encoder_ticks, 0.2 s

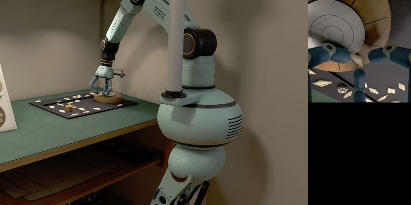R joints 8 52 87 13 37 -133, 555 -48 47, 1 12 -99, -41 90 11, 28, tips 0 -22 132, 19 11 133, -19 11 133. Torso joints 314. Base. Camera -804 1252 518, 60 -76 -25, -77 -63 9
2138,2644,3042,2199,2463,534,28,0,-22,132,19,11,133,-19,11,133,314,0,0,2048

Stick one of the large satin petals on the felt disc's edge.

2138,2647,3041,2200,2462,534,28,0,-22,132,19,11,133,-19,11,133,314,0,0,2048
